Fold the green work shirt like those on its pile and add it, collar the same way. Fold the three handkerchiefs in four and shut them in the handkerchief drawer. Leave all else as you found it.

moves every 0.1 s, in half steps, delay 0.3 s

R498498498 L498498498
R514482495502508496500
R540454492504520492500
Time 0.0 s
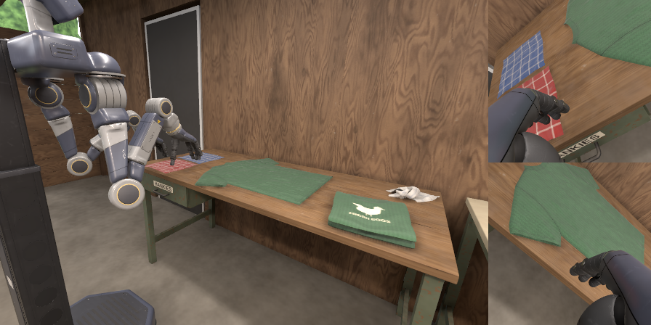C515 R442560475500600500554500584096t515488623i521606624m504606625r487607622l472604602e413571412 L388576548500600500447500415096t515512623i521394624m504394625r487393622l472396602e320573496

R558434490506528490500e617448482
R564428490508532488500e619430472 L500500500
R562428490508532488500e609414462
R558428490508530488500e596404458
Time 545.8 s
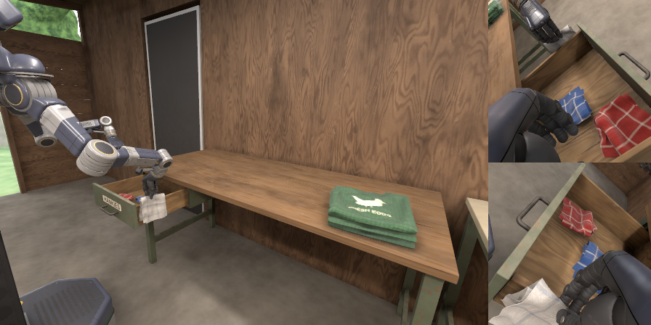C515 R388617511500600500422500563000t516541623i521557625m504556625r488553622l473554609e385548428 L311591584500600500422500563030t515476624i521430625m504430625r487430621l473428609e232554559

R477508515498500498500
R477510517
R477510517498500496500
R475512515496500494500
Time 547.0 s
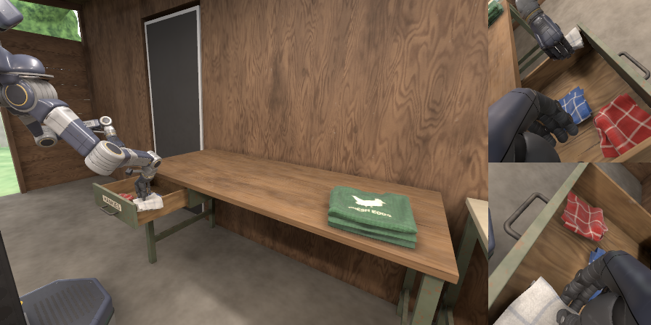C515 R374625522509599492423512562000t516541623i521557625m504556625r488553622l473554609e385550439 L311591584500600500422500563030t515476624i521430625m504430625r487430621l473428609e232554559

R477520515492500490500
R479520513492500490500
R477520513494500490500
R477520513494500492500
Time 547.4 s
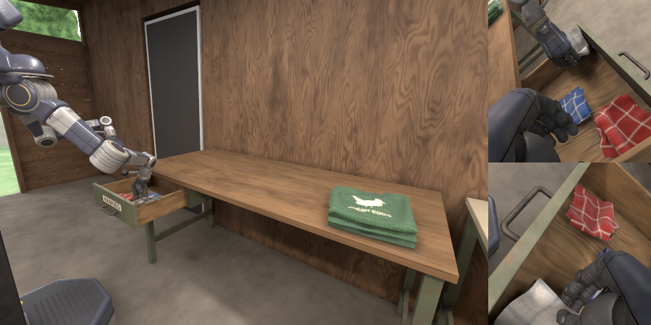C515 R369630525516598487424521561000t516541623i521557625m504556625r488553622l473554609e385551446 L311591584500600500422500563030t515476624i521430625m504430625r487430621l473428609e232554559

R477520513494500492500
R477518513494500492500e495496540
R477518513494500492500
R479516513494500492500
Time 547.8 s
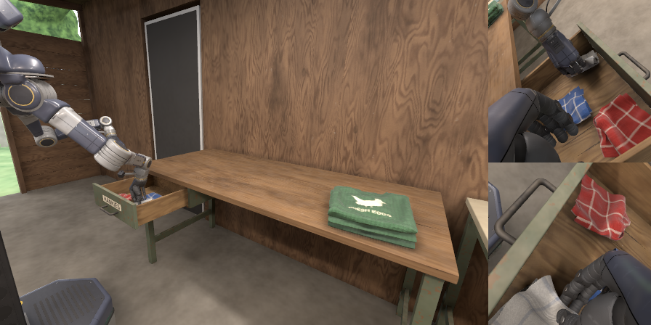C515 R365635528523596482426529560000t516541623i521557625m504556625r488553622l473554609e384551453 L311591584500600500422500563030t515476624i521430625m504430625r487430621l473428609e232554559

R479516513496500494500
R479514513496500494500
R479514513496500494500
R480512511496500496500
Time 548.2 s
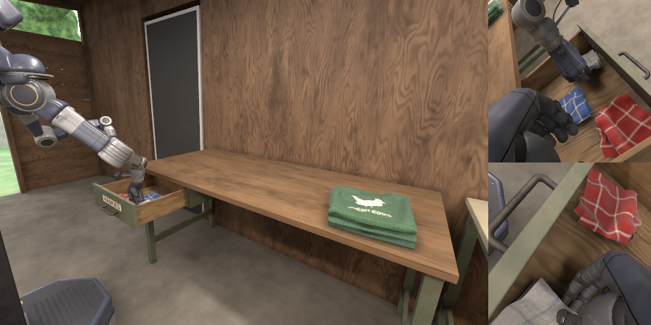C515 R360639532529593477428537558000t516541623i521557625m504556625r488553622l473554609e382551461 L311591584500600500422500563030t515476624i521430625m504430625r487430621l473428609e232554559

R480512511496500496500
R482510511498500496500
R490506506
R496502500500500498500
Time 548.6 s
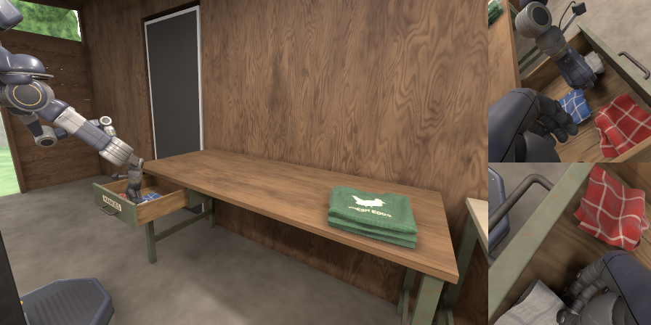C515 R356642535532591474429541557000t516541623i521557625m504556625r488553622l473554609e378551468 L311591584500600500422500563030t515476624i521430625m504430625r487430621l473428609e232554559

hold
R500498498
hold
hold
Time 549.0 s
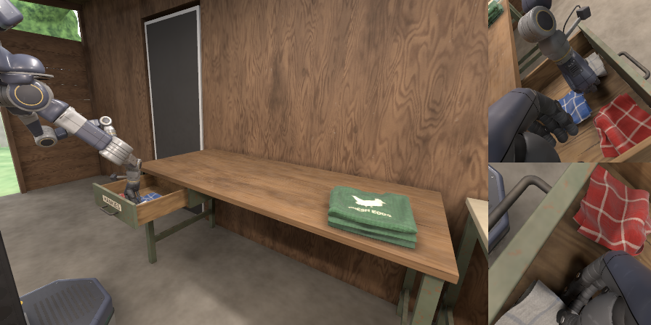C515 R355643536533591474430543557000t516541623i521557625m504556625r488553622l473554609e377551470 L311591584500600500422500563030t515476624i521430625m504430625r487430621l473428609e232554559

R502498498
R502500498
hold
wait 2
R500500498
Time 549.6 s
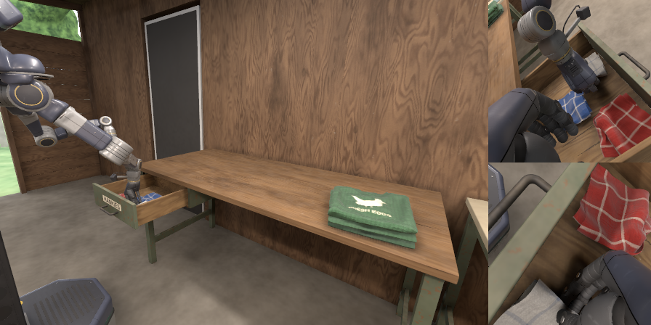C515 R356643536533591474430542557000t516541623i521557625m504556625r488553622l473554609e377551470 L311591584500600500422500563030t515476624i521430625m504430625r487430621l473428609e232554559

R500502498
R498500498t500504499i500496499m500499500r500501500l500502500
R496498500t500497500i500501499m500503500r500506500l500506500
R494496502t499491501i500505500m500506500r500509500l499509500
R496496502m500504500l500507500
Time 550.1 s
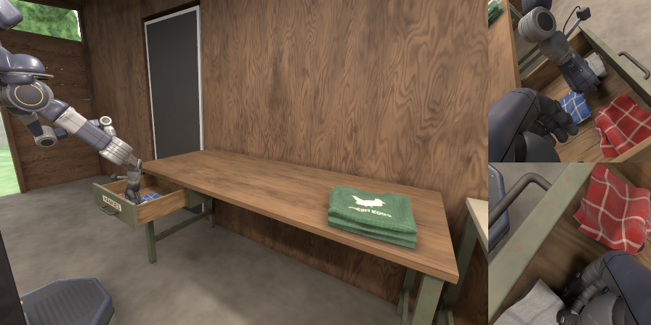C515 R355643536533591474430542557000t516541623i521557625m504556625r488553622l473555609e377551470 L311591584500600500422500563030t515476624i521430625m504430625r487430621l473428609e232554559

R496496502t500490502i500507501m500506501r500507500l500508500
R496496502t500494500
R496496502t500494500i500505500m500506500r500506500l500506500
R496496502t500498500i500502500m500502500r500503500l500502500
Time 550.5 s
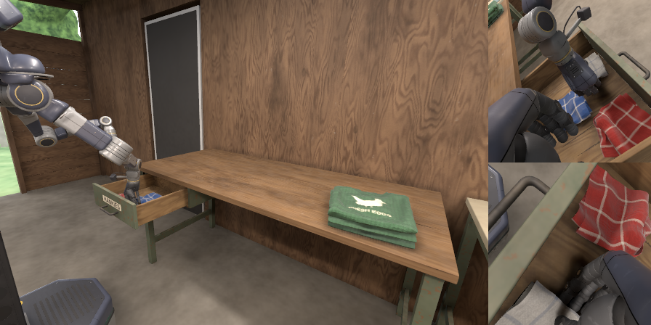C515 R354643536533591474430542557015t515532624i521562625m504562625r488562622l472564609e377551471 L311591584500600500422500563030t515476624i521430625m504430625r487430621l473428609e232554559

R494496500t500495500i500505500m500505500r500505500l500504500
R494496500
R496496502t500494500i500506500m500506500r500505500l500506500
R496496502t500497500i500503500m500503500l500503500
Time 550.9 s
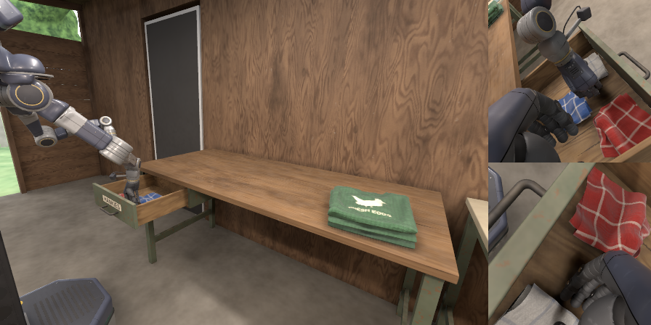C515 R353642537533591474430542557026t515527624i521567626m504567625r488568622l472570609e376551471 L311591584500600500422500563030t515476624i521430625m504430625r487430621l473428609e232554559

R496498500t500495500i500505500m500505500r500505500l500505500
R496494500
R496484500
R498474500e512488502
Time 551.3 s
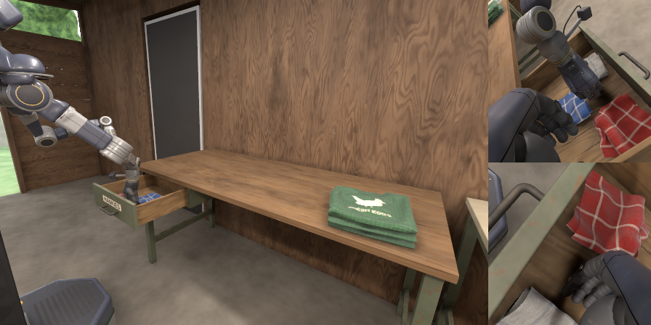C515 R353642538533591474430543557037t515521624i521573626m504573626r488574622l472575609e376551472 L311591584500600500422500563030t515476624i521430625m504430625r487430621l473428609e232554559

R500470498e516486501
R502468498e514488499
R500468498
R502468496500500502500
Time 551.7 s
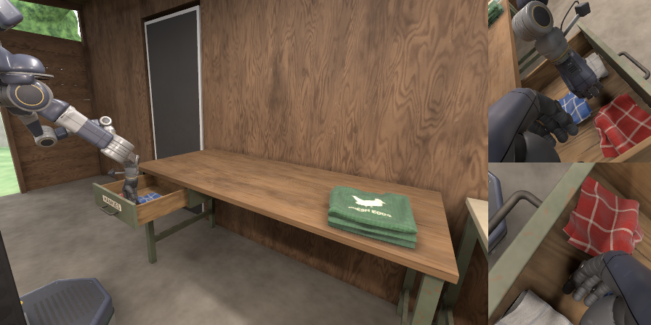C515 R352637538533591474430542557042t515519624i521575626m504576626r488576622l472578609e378549472 L311591584500600500422500563030t515476624i521430625m504430625r487430621l473428609e232554559

R508464488504500506500
R519458479510502512500
R523456473511502514500
R523458473513502515500
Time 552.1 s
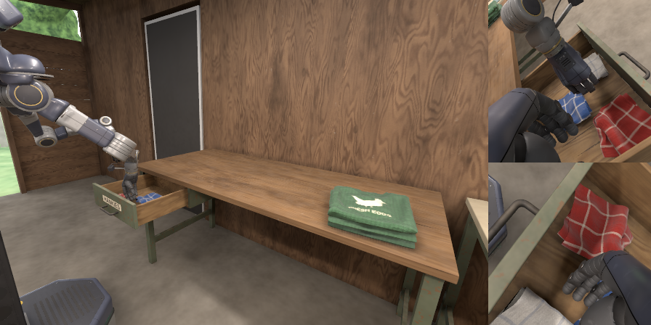C515 R353630537531592475429540557042t515518624i521576626m504576626r488576622l472578609e382547469 L311591584500600500422500563030t515476624i521430625m504430625r487430621l473428609e232554559

R523458473511502514500e518496441
R523458475511502514500e516494445
R523458475511500514500
R523458475511500514500
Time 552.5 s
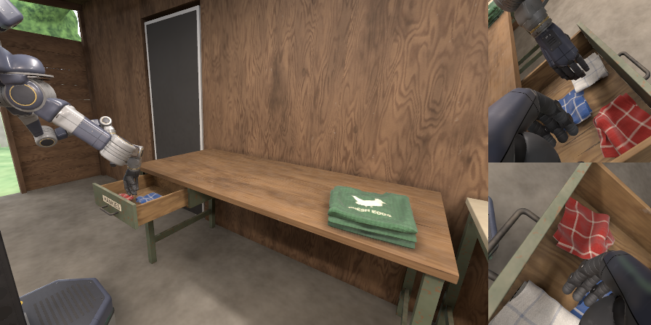C515 R358620532521596484426526562042t515518624i521576626m504576626r488576622l472578609e387547454 L311591584500600500422500563030t515476624i521430625m504430625r487430621l473428609e232554559

R523458475511502514500
R519460475509502514500
R511474484506502510500
hold
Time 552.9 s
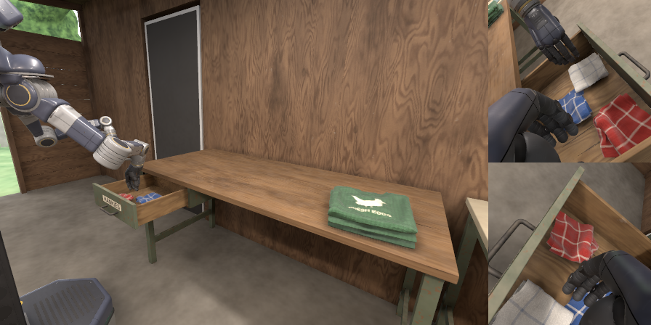C515 R362611527510599493424512564042t515518624i521576626m504576626r488576622l472578609e388547441 L311591584500600500422500563030t515476624i521430625m504430625r487430621l473428609e232554559

R500500500500500500500
hold
L502502498t500501500r500499500
L512518490500502500500
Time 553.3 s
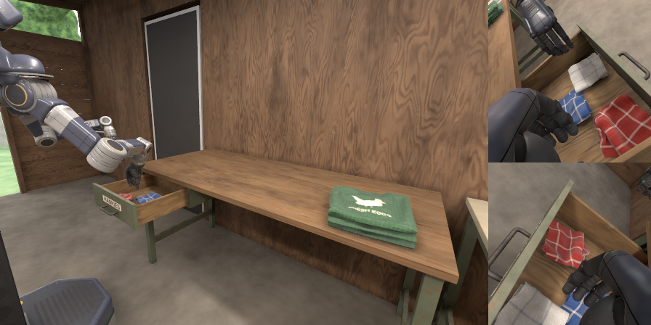C515 R364608526505600496424507565042t515518624i521576626m504576626r488576622l472578609e387547437 L311591584500600500422500563030t515476624i521430625m504430625r487430621l473428609e232554559

L525536483t500501500i500499500m500499500l500499500
L533544481500502500500
L533544481500502500500t500502500i500498500m500498500r500499500l500498500
L531544481500504498500i500499500
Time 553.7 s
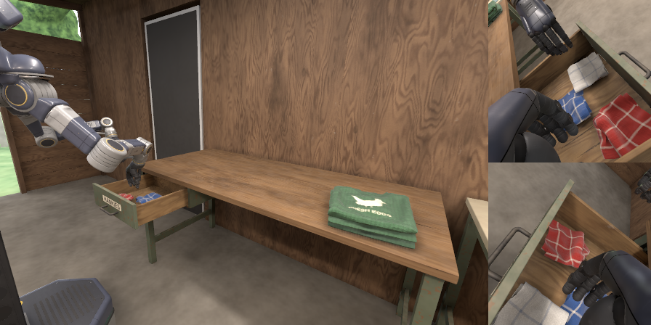C515 R364608526505600496424507565042t515518624i521576626m504576626r488576622l472578609e387547437 L314595582500600500423500563031t515476624i521430625m504430625r487429621l473428609e234555559

L531544479i500499500r500498500
L531544479500502500500r500499500
L531544481500502500500t500501500i500499500m500499500r500499500l500499500
L531544483502504500500e526498503
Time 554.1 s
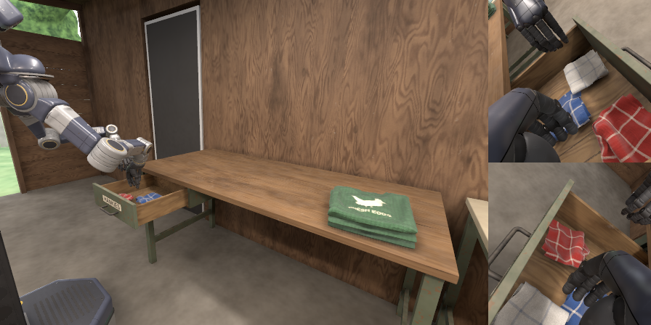C515 R364608526505600496424507565042t515518624i521576626m504576626r488576622l472578609e388547437 L321605579500600500424500565035t515478624i521429625m504428625r487428621l473426609e240557557

L531544483t500501500i500499500m500499500r500499500l500499500
R498500498 L527546487500502498500
L520552489500502498500t500501500i500499500m500499500r500499500l500499500
L516554493502502500500
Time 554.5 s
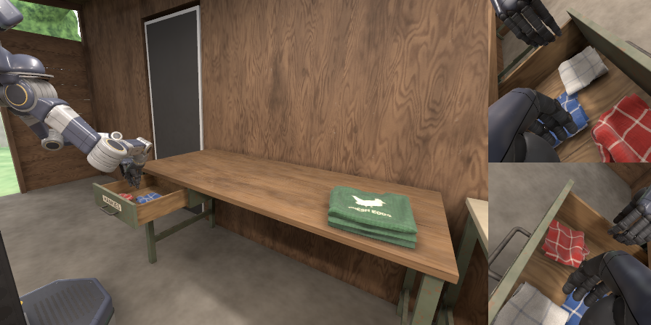C515 R364608526505600496424507565042t515518624i521576626m504576626r488576622l472578609e387547437 L328615575499600500425499567036t515479624i521428625m504427625r487427622l473425609e245558557

L516554493502504500500
L518554493
L516552495500502500500
L508544496
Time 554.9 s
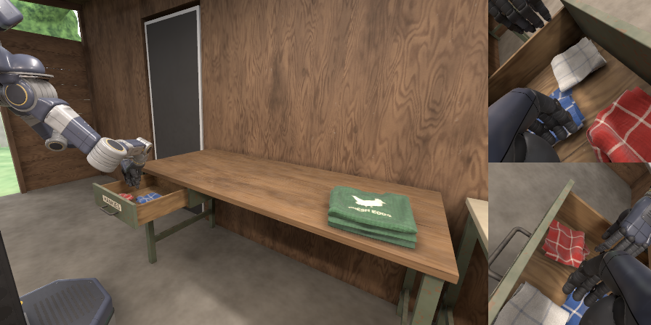C515 R364608526505600496424507565042t515518624i521576626m504576626r488576622l472578609e387547437 L333628573499600500427499568038t514479624i521427625m504426625r487426622l473424609e252558556

L502534498
L498530498
L498528498
L498524498
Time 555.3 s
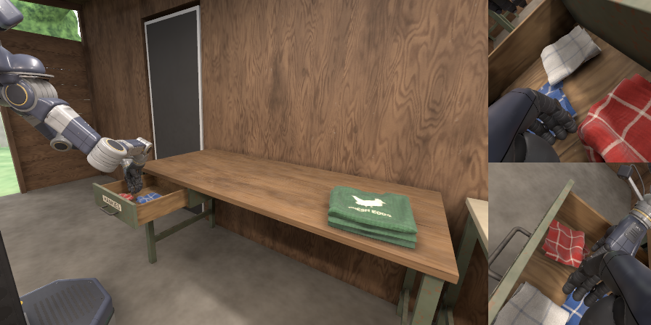C515 R364608526505600496424507565042t515518624i521576626m504576626r488576622l472578609e387547437 L335638572499600500428499569038t514479624i521427625m504426625r487426622l473424609e259558555

L498520500
L498516500
L498512498t501503500i500497500m500498500r500498500l499498500
L498508500
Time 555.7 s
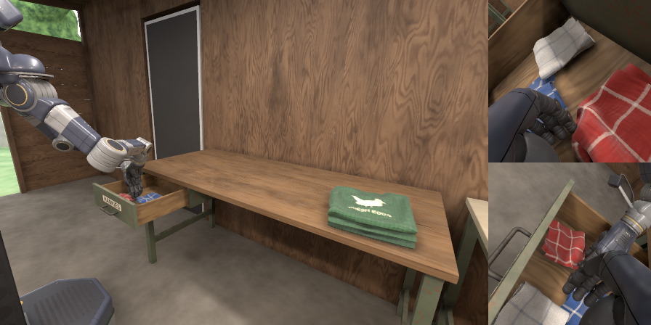C515 R364608526505600496424507565042t515518624i521576626m504576626r488576622l472578609e387547437 L335644572499600500428499569038t514479624i521427625m504426625r487426622l473424609e263558555

L494506502t500504500i499494500m500496500r500496500l500496500
Li499493500l500497500
L494506502t500504500i499491500m500496500r500496500l500496500
L494504502i500492501
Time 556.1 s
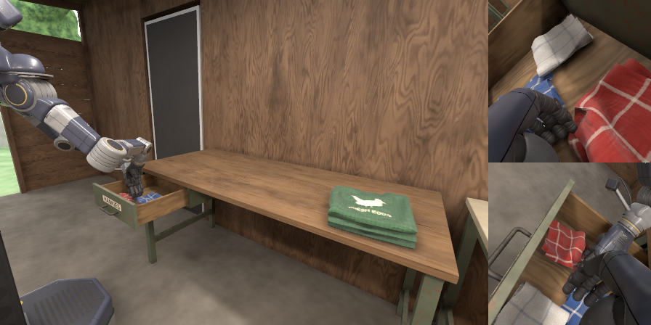C515 R364608525505600496424507565042t515518624i521576626m504576626r488576622l472578609e387547437 L335645573500600500428500569042t515482624i521426625m504424625r487424622l472422609e264558555

L492504502t500506501i500491501m500497500r500497500l500497500
L494504502t500507501i500491501r500497500l500497500
L494506500t500508500i500490500m500497500r500497500l500497500
L494506500t500509500i500490500m500497500r500497500l500497500
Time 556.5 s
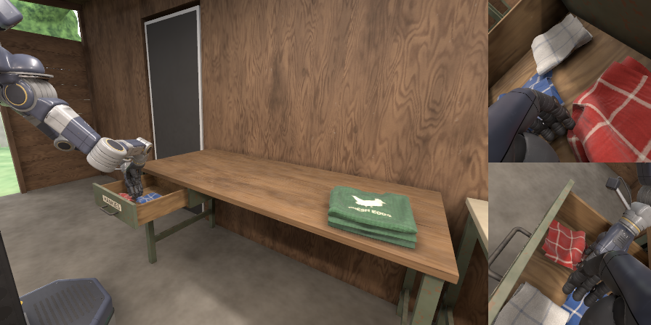C515 R364608526505600496424507565042t515518624i521576626m504576626r488576622l472578609e387547437 L334645573500600500428500569050t515484624i521420625m504420625r487420622l472417609e264558555

L492506502t500510500i500490500m500497500r500497500
Lt500509500i500490500m500497500r500497500l500498500
L494506500t500510500i500490500m500496501r500496500l500497500
L492506502t500510499i501490499m500497500
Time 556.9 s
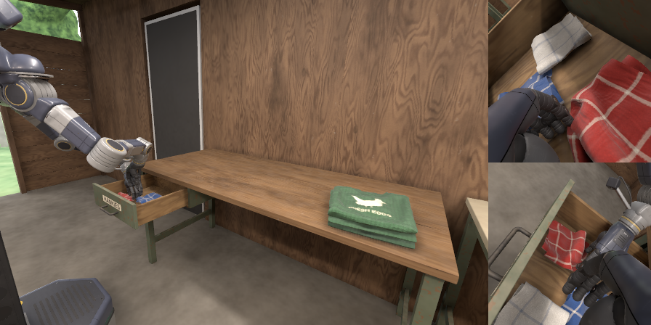C515 R364608525505600496424507565042t515518624i521576626m504576626r488576622l472578609e387547437 L334645574500600500428500569060t515490624i521415625m504416625r487416622l472413609e264558555

Lm500498500
Lt500496500i500501500m500502500r500505500l500505500
L496502498t500488501i500507501m500504500
L494496498t500484501i500510501m500505500
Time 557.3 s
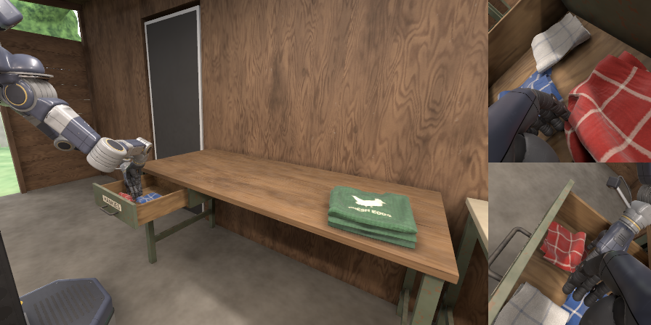C515 R364608526505600496424507565042t515518624i521576626m504576626r488576622l472578609e387547437 L333645575500600500428500569077t515501624i521405625m504412625r487412622l472410609e264558555

L494490500
L496478500t500493500i500507500m500504500r500503500l500502500e484496509
L498468498i500505500m500504500r500505500l500505500
L498452498t500508500i500498500m500496501r500495500l500498500
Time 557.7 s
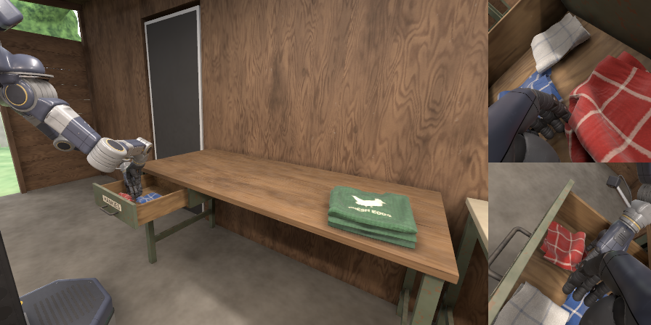C515 R364608526505600496424507565042t515518624i521576626m504576626r488576622l472578609e387547437 L333644575499600500428499569054t515485625i521415626m504417625r487417622l472415609e262558555

L498442496t500508500i500497500m500495501r500494500
L492442496502498500500m500496500l501497500
L488446492502496502500t500500499i500501500m500501500r500501500l500499500
L486448489502494504500i500502500
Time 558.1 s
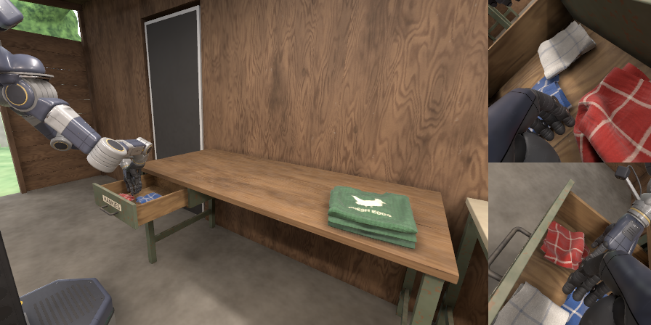C515 R364608526505600496424507565042t515518624i521576626m504576626r488576622l472578609e387547437 L333634575499600501428499569060t515490625i521415626m504415626r487415622l472415609e256558557

L486448491502494504500t500497500i500503500m500503500r500504500l500502500
L484450491502494504500t500496500i500501500m500501499l500502500
L484450489502494504500t500491500i500503500m500503499r500504500l500504500e474496503
L486448489502496502500t500499500i500500499m500501500
